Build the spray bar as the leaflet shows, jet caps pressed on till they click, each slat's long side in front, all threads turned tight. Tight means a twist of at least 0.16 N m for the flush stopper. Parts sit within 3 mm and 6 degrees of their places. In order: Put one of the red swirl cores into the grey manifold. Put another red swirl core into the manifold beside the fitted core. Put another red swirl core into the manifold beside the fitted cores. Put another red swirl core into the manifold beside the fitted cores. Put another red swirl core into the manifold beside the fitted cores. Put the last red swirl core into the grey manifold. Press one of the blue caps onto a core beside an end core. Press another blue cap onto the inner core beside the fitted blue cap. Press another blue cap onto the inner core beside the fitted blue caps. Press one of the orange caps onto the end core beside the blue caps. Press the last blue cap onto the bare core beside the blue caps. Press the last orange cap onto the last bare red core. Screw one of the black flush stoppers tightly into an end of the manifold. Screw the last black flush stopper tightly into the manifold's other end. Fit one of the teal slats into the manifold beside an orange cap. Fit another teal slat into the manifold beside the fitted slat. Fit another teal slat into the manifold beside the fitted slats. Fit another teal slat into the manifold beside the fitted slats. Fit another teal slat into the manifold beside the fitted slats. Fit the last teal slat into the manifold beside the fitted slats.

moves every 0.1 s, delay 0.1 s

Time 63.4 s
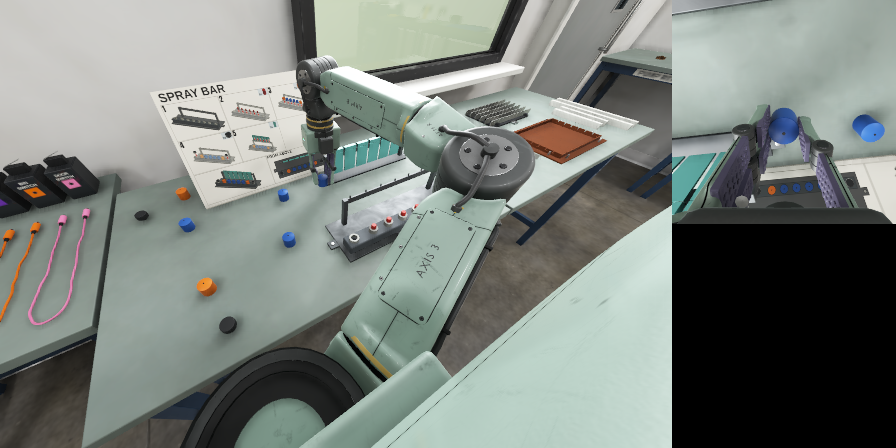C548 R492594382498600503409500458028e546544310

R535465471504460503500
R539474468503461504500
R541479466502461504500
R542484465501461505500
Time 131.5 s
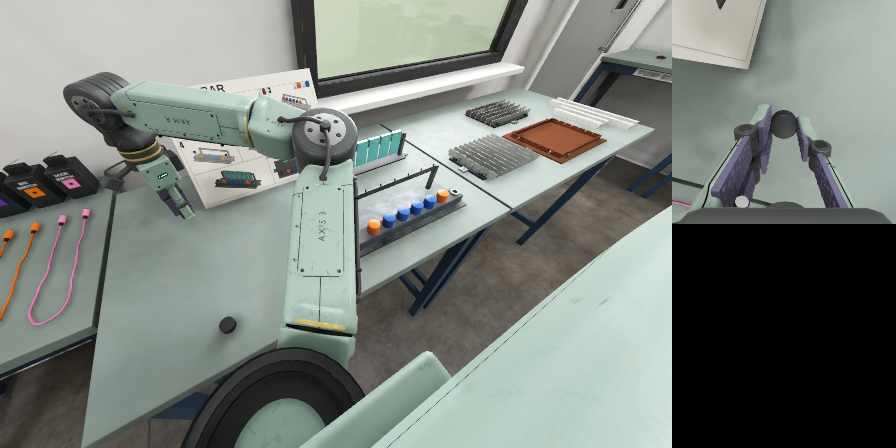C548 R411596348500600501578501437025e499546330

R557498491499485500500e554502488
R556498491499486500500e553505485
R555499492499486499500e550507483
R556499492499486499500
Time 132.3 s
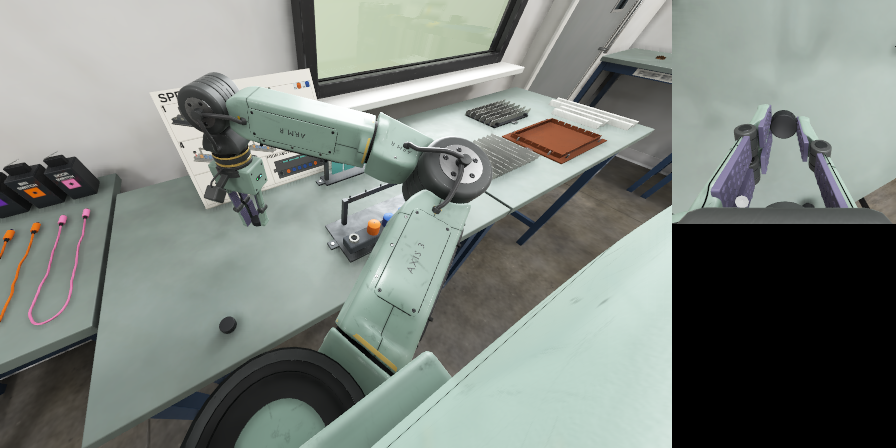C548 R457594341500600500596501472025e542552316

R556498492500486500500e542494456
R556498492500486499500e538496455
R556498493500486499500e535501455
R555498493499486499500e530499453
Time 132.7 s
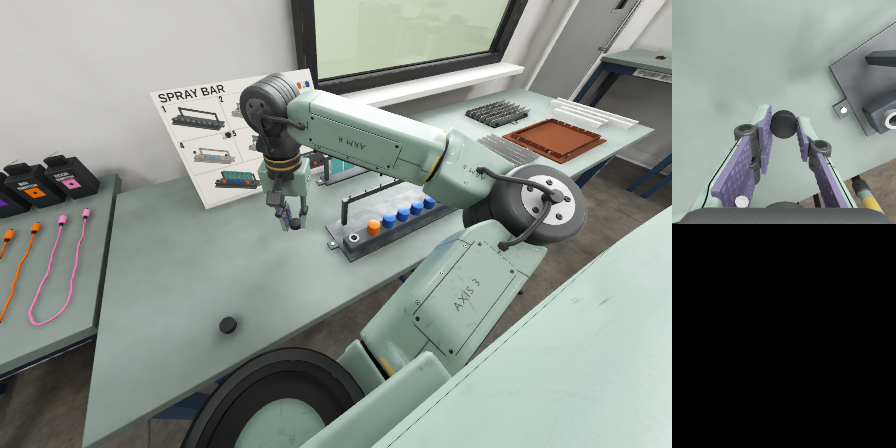C548 R480593337500600501600501492025e560551298

R555498492499486500500e527500452
R553498492500487500500e522497451
R543498494500490499500e515496461
R533499495500494499500
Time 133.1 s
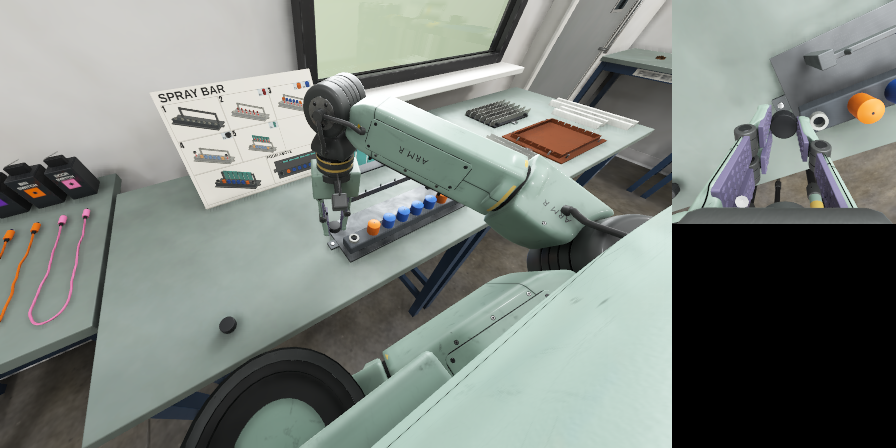C548 R502592334499600500599501511025e571552278

R517499498500497499500
hold
hold
hold
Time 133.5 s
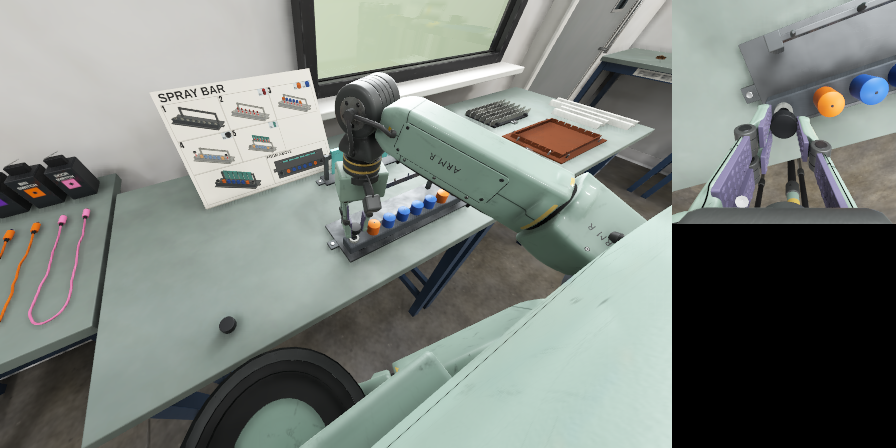C548 R511592332500600500598500518025e574552271

R500505500
R500510500
R500511500
R500509500
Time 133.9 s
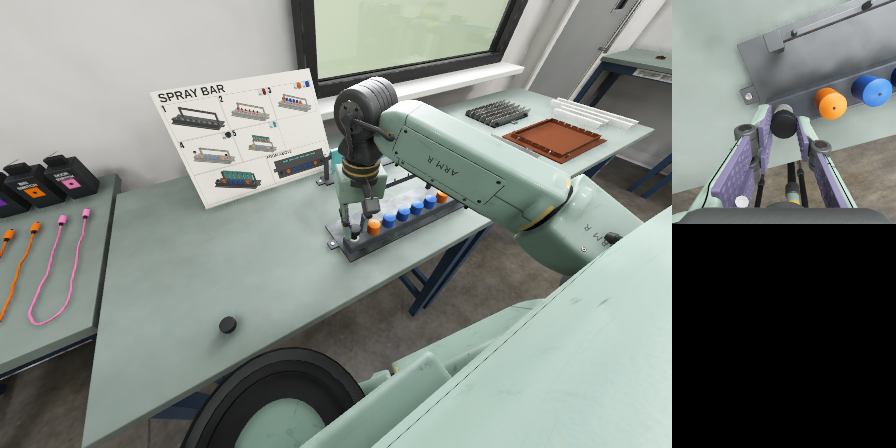C548 R511594333500600500598500517025e575553271

R500506500
R500504500500504500500
R500501500500524500500
R500501500500545500500e496478490
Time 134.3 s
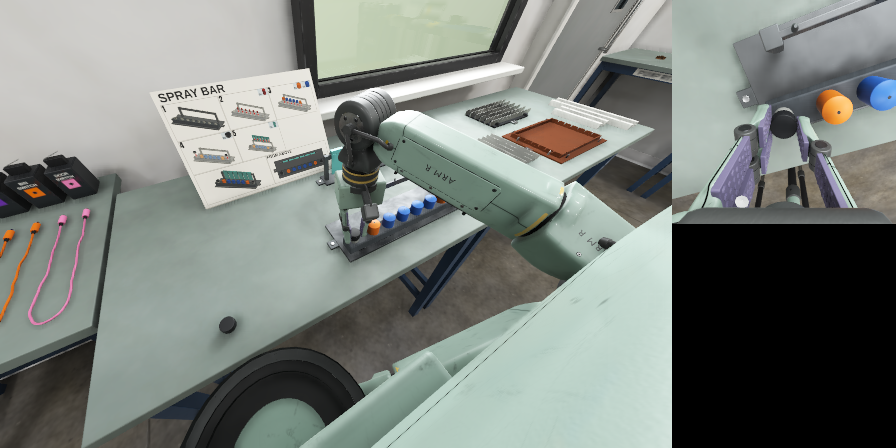C548 R511597332500600500599500516025e575554271

R500501500500557500500
R500501500500560500500
R500501501500560500500e497488495
R500501500500559500500e501503501
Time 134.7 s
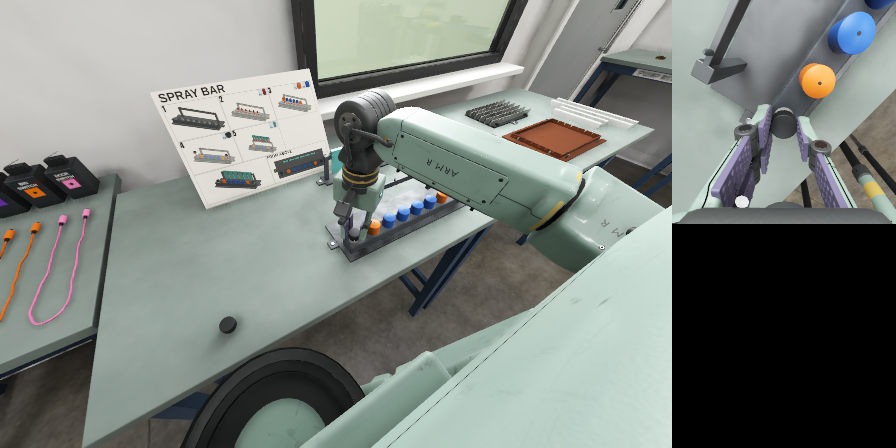C548 R511597332500600500584500446025e573544267

R500501500500561500500e501502500
R500501500500560500500e500501500
R500501500500560500500e500500500
R500501500500559500500e500500500
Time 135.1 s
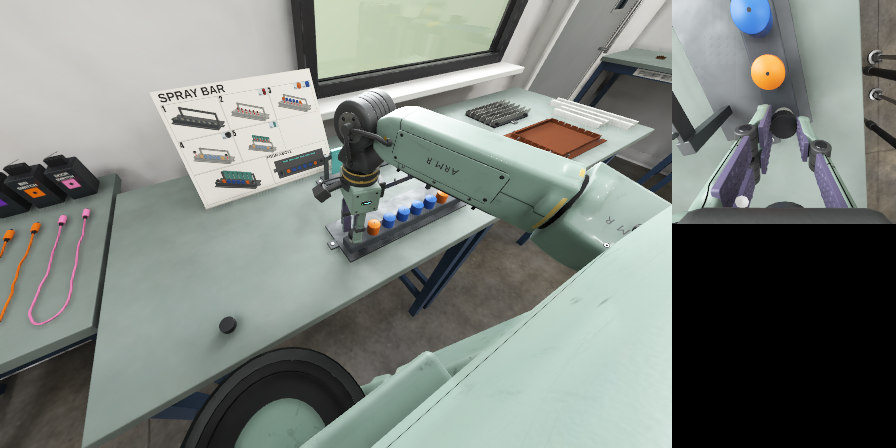C548 R511597333500600500504500400025e573544267

R500501500500560500500e501503501
R500501500500560500500e500501500
R500501500500560500500e500500500
R500501500500560500500e500500500
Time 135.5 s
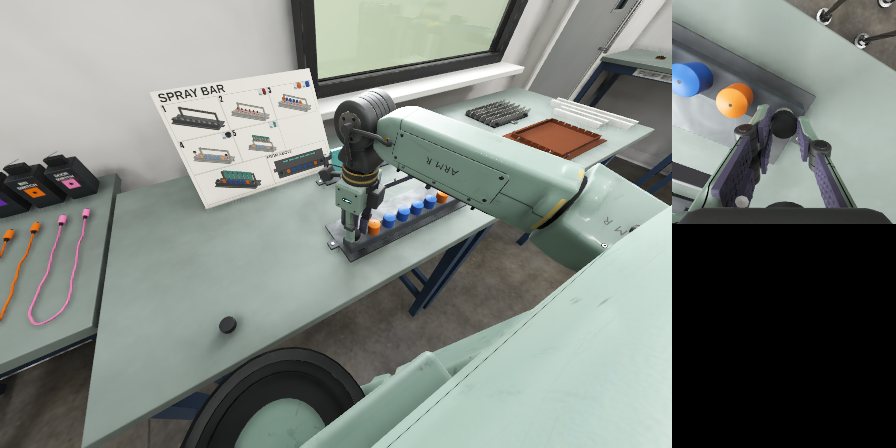C548 R511597333500600500427500431025e573544267

R500501500500560500500e500500500
R500501500500561500500e501503501
R500501500500559500500e501502501
R500501500500560500500e500499500
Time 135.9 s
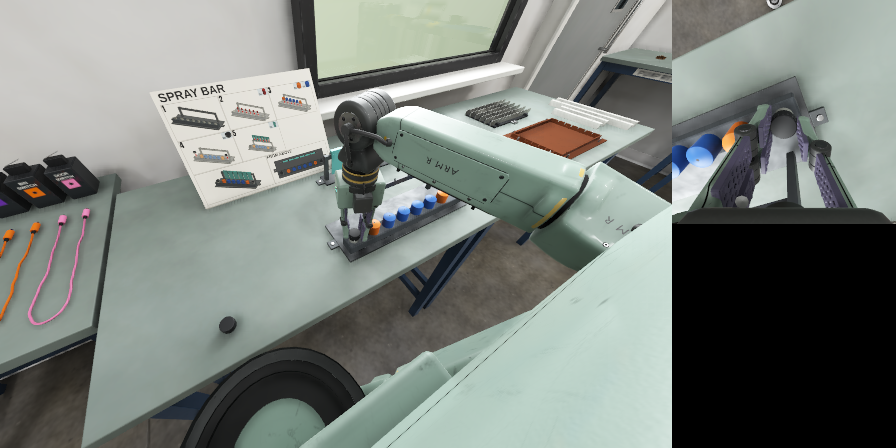C548 R511597333500600500400500499025e573544267

R500501500500559500500e500500500
R500501500500559500500e499497498
R500501500500561500500e500500500
R500501500500561500500e501504502
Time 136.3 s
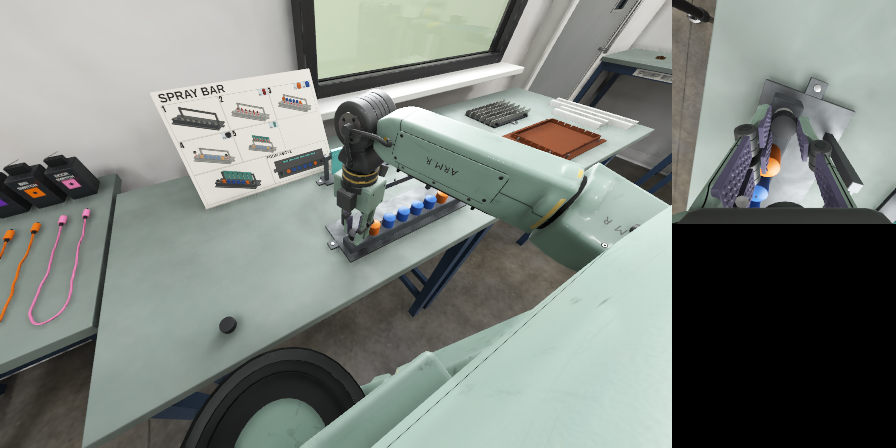C548 R511597333500600500432500574025e572544267

R500501500500561500500e500501501
R500501500500555500500e501503501
R500501500500536500500e502506502
hold
